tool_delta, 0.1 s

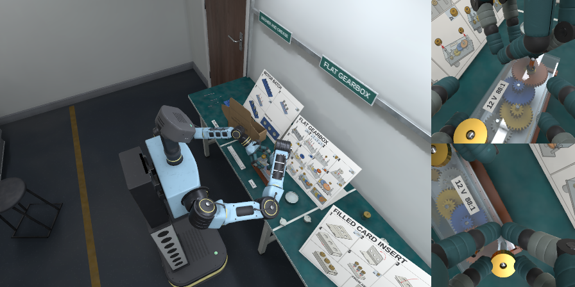R 273 1161 794, 1 99 14, 100 0 -4, 0, tips 19 -9 128, 19 6 127, -19 17 131, -19 -17 131. L 224 1171 848, 66 53 -53, -63 0 -78, 75, tips 19 45 131, 19 -46 131, -19 -40 132, -19 40 132. Base. Camera 1259, -3 76 64, 100 4 0

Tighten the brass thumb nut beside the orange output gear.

R500500501499500505500t500501499i500498499m500485494r500515494 L500501500501500499499t500500500i500500500m500514499r500485499 B500500500
